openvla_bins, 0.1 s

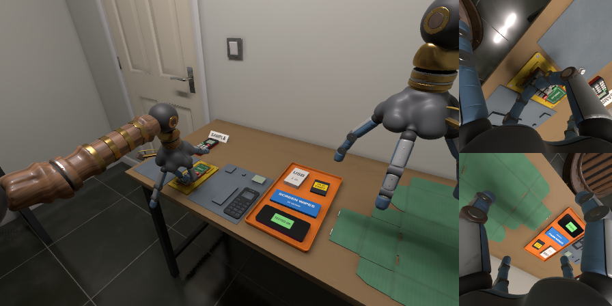R 349 40 494, 5 85 53, -78 -30 55, 195, tips 0 -110 179, 109 0 179, 0 109 179, -109 0 179. L -172 92 854, 4 68 73, -82 -40 41, 7, tips 0 13 163, 142 0 161, 0 -13 163, -143 0 160. Base. Camera 1358, -5 -85 -53

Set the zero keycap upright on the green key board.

128 128 128 128 128 128 255 128 128 128 128 128 128 128 128 128 128 128 128 128 129 129 128 128 128 6 128 128 128 128 128 128 128 128 128 128 128 128 128 128 128
